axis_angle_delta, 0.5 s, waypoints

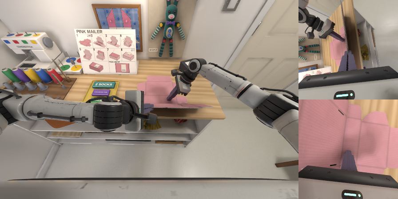R 567 -125 19, 1 35 -94, 100 -2 0, 0. L 419 -5 143, 57 -39 -72, -78 1 -62, 3. Base. Head 0 52. Camera 145 0 551, 61 0 -79, 0 -100 0

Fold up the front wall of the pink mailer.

right position: -2.9 -1.9 0.5; rotation: 0.38 0.93 -0.04 14.7; gripper: 1.5
left position: 3.9 -0.1 3.6; rotation: 0.01 1.00 -0.01 25.4; gripper: 0.0
base: 0.0 0.0 0.0
